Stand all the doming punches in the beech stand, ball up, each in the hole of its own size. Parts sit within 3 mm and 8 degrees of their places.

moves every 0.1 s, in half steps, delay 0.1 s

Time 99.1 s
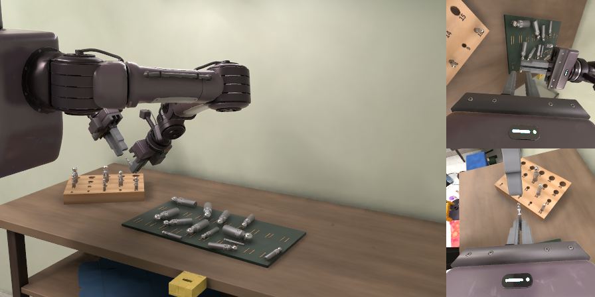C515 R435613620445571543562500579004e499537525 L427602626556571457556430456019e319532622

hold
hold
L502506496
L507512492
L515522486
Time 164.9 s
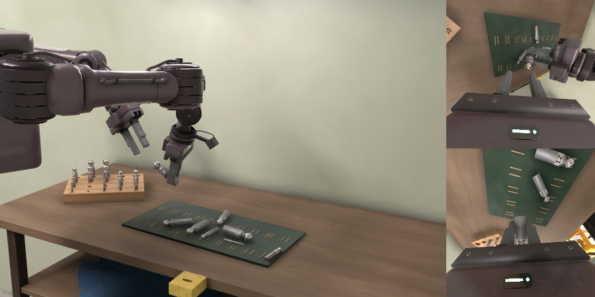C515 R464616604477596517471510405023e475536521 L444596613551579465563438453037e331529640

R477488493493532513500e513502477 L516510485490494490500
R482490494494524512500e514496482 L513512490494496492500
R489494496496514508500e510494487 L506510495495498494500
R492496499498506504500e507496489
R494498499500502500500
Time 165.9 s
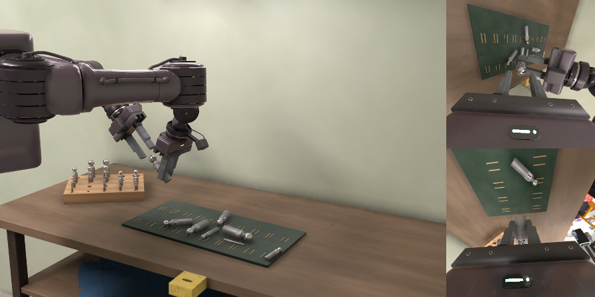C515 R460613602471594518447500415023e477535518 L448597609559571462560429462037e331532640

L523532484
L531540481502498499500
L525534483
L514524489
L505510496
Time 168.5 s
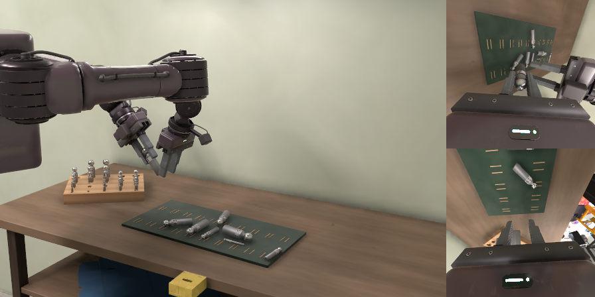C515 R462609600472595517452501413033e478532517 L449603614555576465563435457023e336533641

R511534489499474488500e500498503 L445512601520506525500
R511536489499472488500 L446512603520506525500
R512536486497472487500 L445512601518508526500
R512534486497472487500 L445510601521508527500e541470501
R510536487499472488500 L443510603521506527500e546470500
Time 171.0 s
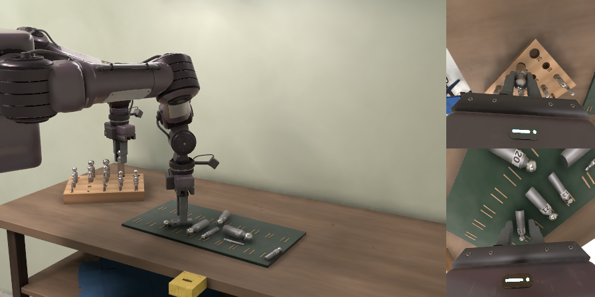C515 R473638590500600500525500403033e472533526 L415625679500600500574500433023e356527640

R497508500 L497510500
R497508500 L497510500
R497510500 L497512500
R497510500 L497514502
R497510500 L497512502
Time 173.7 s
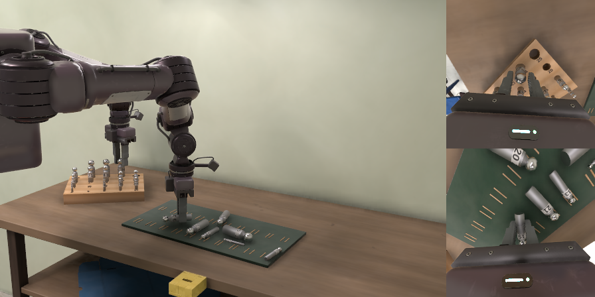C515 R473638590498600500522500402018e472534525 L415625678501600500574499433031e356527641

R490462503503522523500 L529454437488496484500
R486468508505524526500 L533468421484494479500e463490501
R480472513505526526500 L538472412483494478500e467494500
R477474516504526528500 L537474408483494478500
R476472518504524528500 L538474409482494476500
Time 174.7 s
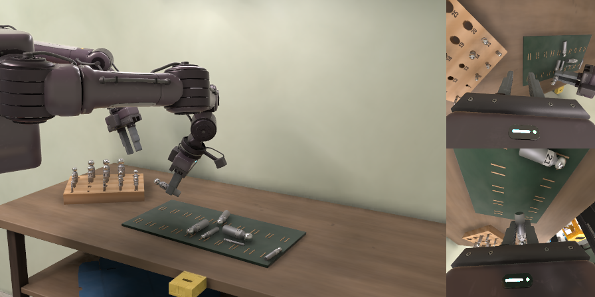C515 R464620597456588518475507404018e479538515 L435604635537589475571455446031e335527641

R476474521505526526500 L538472412482494476500e497506500
R478474520504524525500 L538480419482494476500
R478474517503522523500 L537492430484494479500
R485480514504518518500 L527504453488496484500
R492488509501512512500 L519510475491498489500
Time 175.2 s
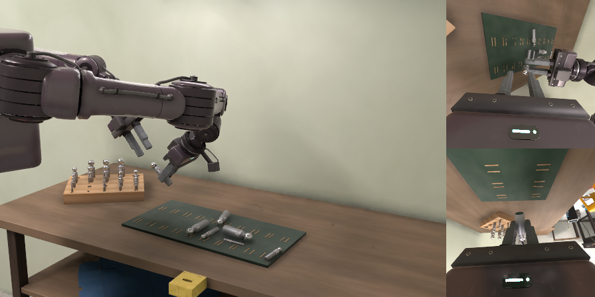C515 R458613602442575534451502413018e482544508 L446598612556575465563434459031e332531640

L508508491
R496498501501500502500
R496500501
hold
L497502500
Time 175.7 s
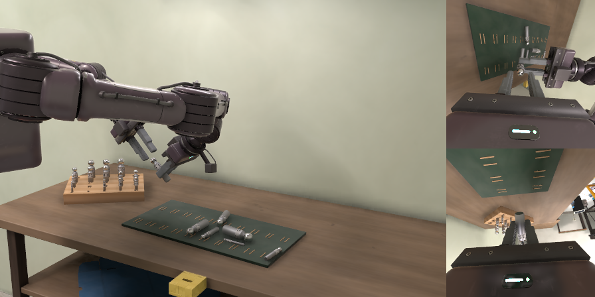C515 R458611603440571538447500415018e482546506 L449599608560571462560430462031e332532641

L503510498
L512518493
L522530486
R497500500 L526538482499500498500
L523534484
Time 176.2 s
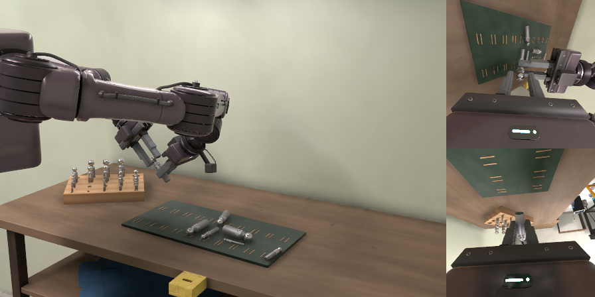C515 R458611603440571537447500415018e482546506 L453604606559571462560430462031e337534641

L514522489
L505510496
hold
hold
L496500501502500499469
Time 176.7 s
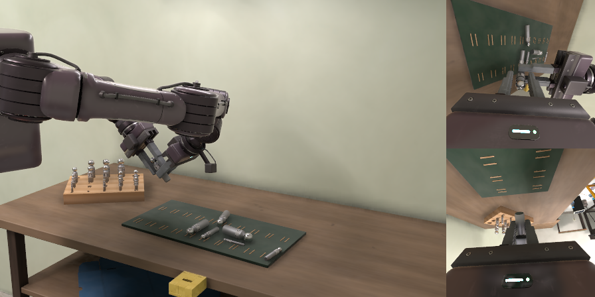C515 R457611603440571537447500415018e482546506 L457608604560571462560429463031e342536641

hold
L497502500
hold
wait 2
R496500501500500500517
hold
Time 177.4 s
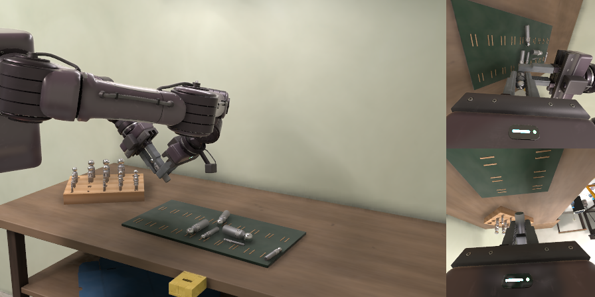C515 R458611603440571537447500415018e482546506 L457608604560571463560429462018e341536641

hold
hold
R499502498 L496498501499500498500
R504496495 L492494503
R508488491 L486490508
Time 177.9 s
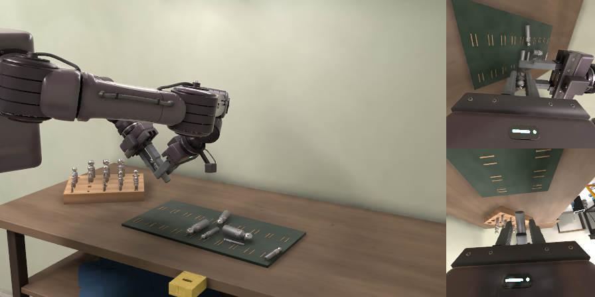C515 R458611603440571537447500415035e482546506 L457608604560571462560429462018e341536641

R517486486501492494500 L478482517501500502500
R522492483503484490500 L471480528504502505500e494476499
R519504482503478488500 L465488543507504509500e498478501
R515518483502472483500 L461498554511504514500e504480499
R515524483502468480500 L461504561514504517500
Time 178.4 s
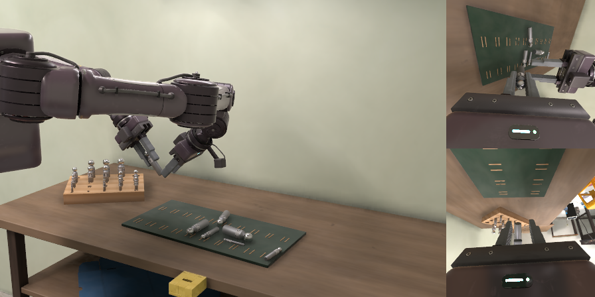C515 R463609599441574532456504410035e483541507 L451604610557574464562433459018e337533641

R513524485505466481500 L461504564515504519500
R515524483505468481500 L460506562515506519500
R516524485502468480500 L460506562515506519500
R516524485502468480500 L460506562515504519500
R515524486505468481500 L459506565515504519500
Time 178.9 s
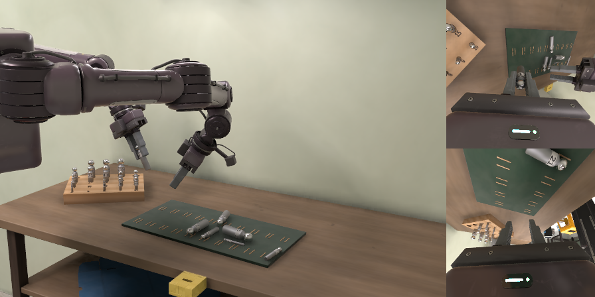C515 R468615595447583518488513402035e479535515 L440605627541587472570451448018e337528641

R516524485505468481500 L459506565515506519500
R516522485502468480500 L461504564515506519500e533476500
R516522485502468480500 L461504564515504519500e534474499
R516524485504468482500 L459504565514504517500
R516524485505470481500 L458506563515504519500
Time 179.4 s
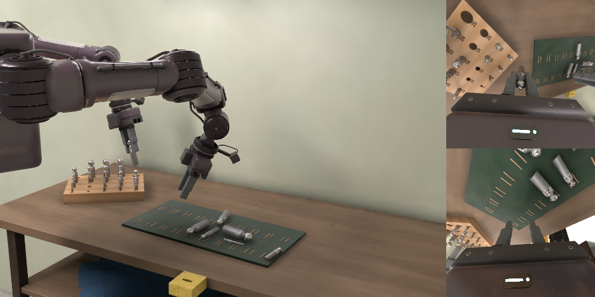C515 R473621591459591506521516404035e476531520 L430606645523596484574472440018e341523641

R517522486505470481500 L461504564515504519500
R519522485502468480500 L461504564515506519500
R517522486502468480500 L461506561514506517500
R517522489505468481500 L468514550511504514500
R517522489505468481500 L475526537509502511500
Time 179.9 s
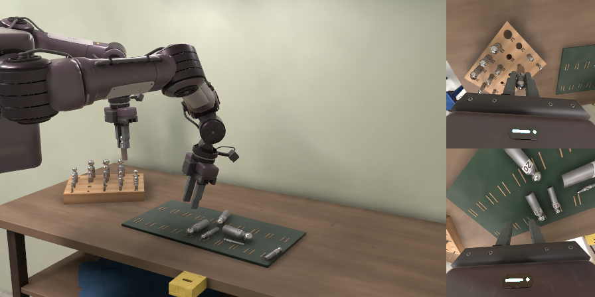C515 R479628587475597500551513415035e474528522 L420607662505600496574493433018e348520640

R517524489504468482500 L486540518
R514524492504468482500 L492552506
R512524493504470482500e510506490 L496556501
R512522493504472482500e512514486 L497552500
R509518493502480486500e510514487 L497538500e522506498
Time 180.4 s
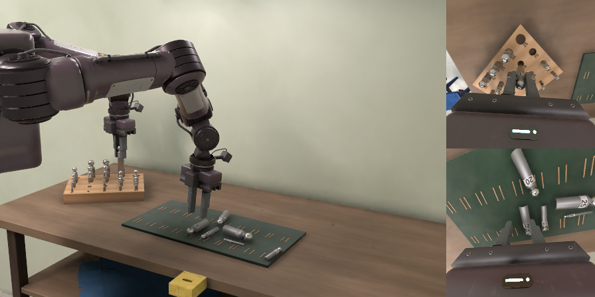C515 R484634584493600499576505436035e474527522 L417619667500600500574499433018e351524641

R505510496501488492500e509510488 L497522500e517504499
R499506498502494496500 L498510501e514504499
Le512500499
R497500500500500500500 L497500500
hold
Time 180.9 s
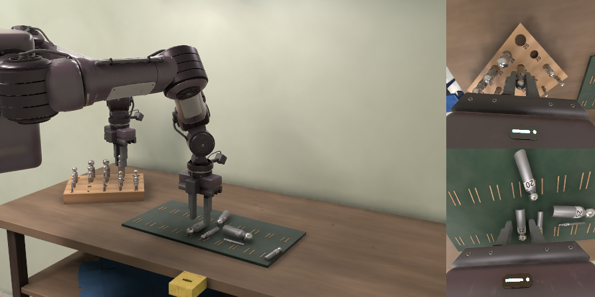C515 R485637583500600500583500445035e476529520 L417625667500600500574499433018e353526641

R498500501
R498504501 L497506500501500502500
R497508500 L497510500
R497510500 L497512500
R498508501500502500500 L497512500
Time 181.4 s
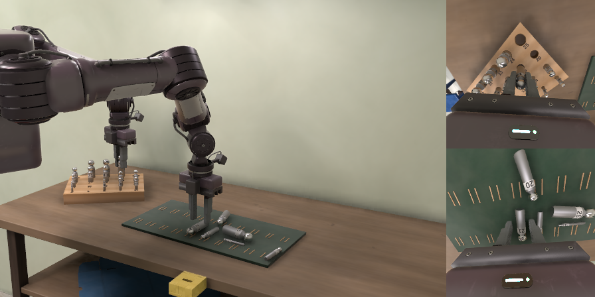C515 R486637583500600500583500445035e475530520 L417625667500600500574500433018e354526641

R497508500 L497512500
R497508500 L497512500
R497510500 L497512500
R498510501 L497512500
R497508500 L497512500
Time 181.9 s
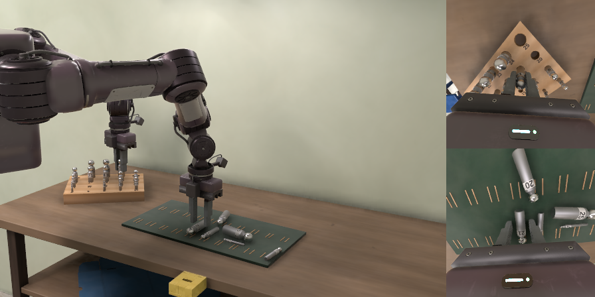C515 R486639583500600500583500444035e475531521 L417629667500600500574500433018e354528641

R497508500 L497512500
R497508500 L497510500
R498508501 L498512501
R497508502 L498512501
R496506501 L497508500
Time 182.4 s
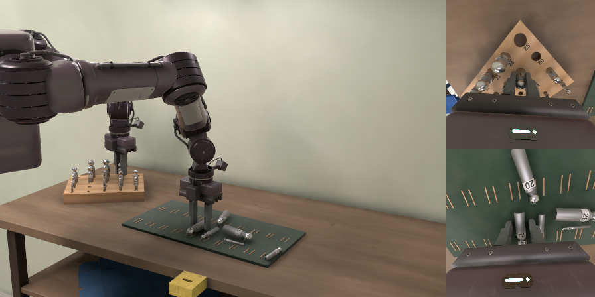C515 R486642583500600500583500444035e475533521 L417632667500600500574500433018e355529641

hold
hold
R497500500499500498465 L497500500500500500510
L498500501500500500508
R498500501500500500500
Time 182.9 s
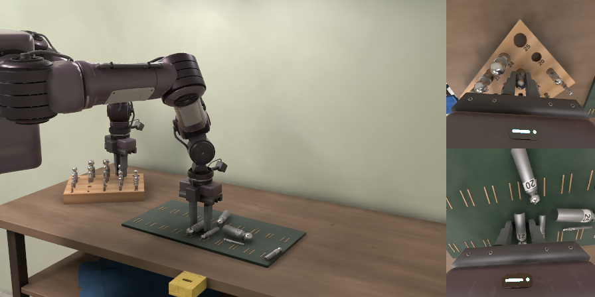C515 R486642583500600500583500444035e475533522 L417633667499600500574501433018e355530641

hold
hold
hold
hold
hold
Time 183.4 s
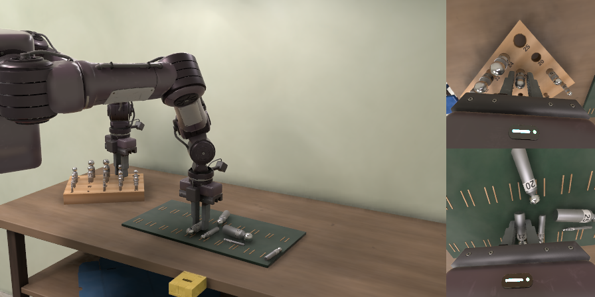C515 R486642583500600500583500444020e475533522 L417633667499600500574501433026e355530641

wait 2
R497490500 L497494500
R497478500500502500500 L497482500
R496464501500508503500 L496466501
R493456501499514508500 L494452499
R493460501500522513500 L498446497499500498500
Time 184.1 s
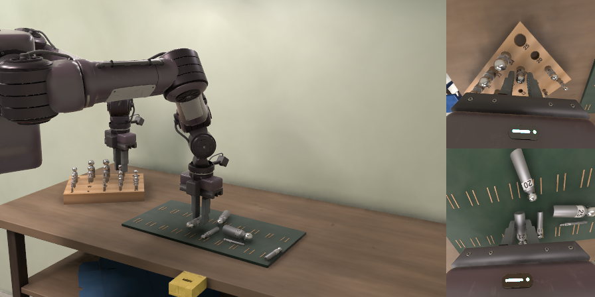C515 R486637583498600500580501441020e475531520 L417627667499600500574501433026e354528641

R493468501499530516500 L503450490498500497508
R490476500499534516500 L509462475495502494500
R486480498498534517500 L513472462491504492500
R479482499499532518500 L517480451488504491500
R474484500501532517500 L518484445487502490500e497492500
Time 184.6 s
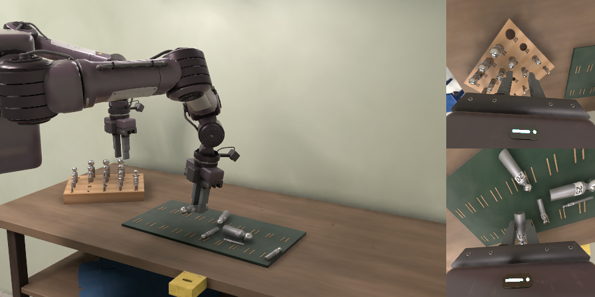C515 R483629583483599502559512420020e478530516 L420615660505600495573493432034e349523641

R472486499499534516500 L520484441489502489500
R470486498498534517500 L520484441489504489500
R470486498499534518500 L520486444486504488500
R473486498499532518500 L520486444486504488500
R474486500499532516500 L521486443487504487500
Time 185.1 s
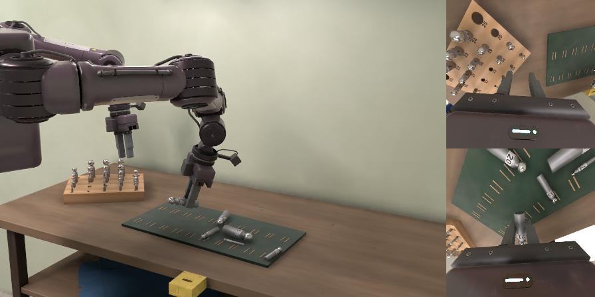C515 R476625583469595509528518406020e482533509 L426611645515598484569478431034e345523641

R473486501499534516500 L521484443487504487500
R472486499499534518500 L520482444487504487500
R474484500499534518500 L520484444487504490500
R474484500501532517500 L520484444487504490500
R474486500501532517500 L521484443487502487500e507500499
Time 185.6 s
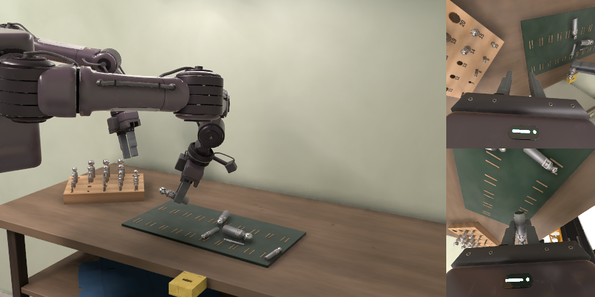C515 R470621583459589521493520402020e485538500 L433606628524593471563463432034e342525641

R474486500501534517500 L519484442487502487500e503498500
R474484500501534517500e510518451 L519482442487504487500
R474484500499532518500 L520482444487504487500
R476484501498532517500 L520482444486504488500
R476486501498534517500 L518484445487504490500
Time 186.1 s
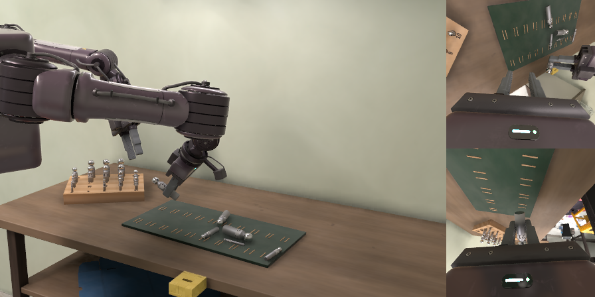C515 R464617582454581535459515410020e488543488 L439601612533585460556448436034e340526641

R476486501501534517500 L520484444489504489500
R476486498501532517500 L520482444487504487500
R477484500501532517500 L520484444487504487500
R477486503501532517500 L519494450487502487500
R478488502499530516500 L518504458489502489500
